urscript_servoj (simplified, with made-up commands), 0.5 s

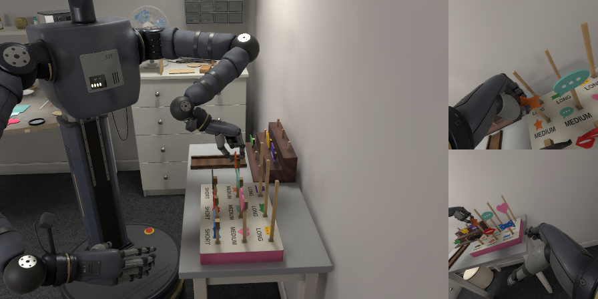R joints 41 44 -54 59 140 -65 -33, 545 -212 126, -39 80 -46, 88 47 8, 96, tips 15 -12 123, 21 106 124, 4 106 125, -13 107 122, -28 104 102. L joints 91 33 -118 122 41 -109 145, 488 210 188, 24 18 -95, -60 -74 -29, 6, tips 15 -32 125, 16 -62 126, 7 -44 67, -10 -42 60, -22 -40 54. Torso joints 676. Base. Camera 1164 -497 719, -64 62 -46, 70 71 -1
right: servoj([0.7187, 0.7744, -0.9387, 1.0245, 2.4396, -1.1345, -0.5749])
right: rq_move(0)
right: set_thumb([0.015, -0.012, 0.123])
right: set_index([0.021, 0.106, 0.124])
right: set_middle([0.004, 0.106, 0.125])
right: set_ring([-0.013, 0.107, 0.122])
right: set_little([-0.028, 0.104, 0.102])
left: servoj([1.5883, 0.5749, -2.0633, 2.1263, 0.7151, -1.8942, 2.5368])
left: rq_move(239)
left: set_thumb([0.015, -0.032, 0.125])
left: set_index([0.016, -0.062, 0.126])
left: set_middle([0.007, -0.044, 0.067])
left: set_ring([-0.010, -0.042, 0.060])
left: set_little([-0.022, -0.040, 0.054])
set_torso([0.676])
set_base([0.000, 0.000, 0.0000])

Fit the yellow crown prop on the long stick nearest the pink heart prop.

left: servoj([1.6409, 0.6077, -2.0100, 2.1527, 0.7911, -1.8914, 2.4560])
left: set_index([0.015, -0.062, 0.125])
left: set_middle([0.006, -0.044, 0.072])
left: set_ring([-0.010, -0.041, 0.065])
left: set_little([-0.022, -0.040, 0.058])
set_base([0.000, 0.000, 0.0001])
